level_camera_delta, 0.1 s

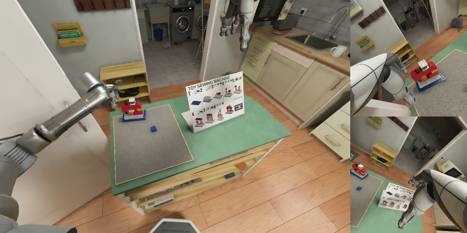R 168 146 442, 0 100 0, -11 0 99, 104, tips 9 -10 133, 25 112 135, 6 113 135, -11 113 131. L -326 524 583, 9 100 2, 16 1 -99, 28, tips 15 -20 122, 17 -81 123, 7 -47 80, -11 -43 71. Base. Camera 736, 0 74 67, 100 0 0

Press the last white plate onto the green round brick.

done
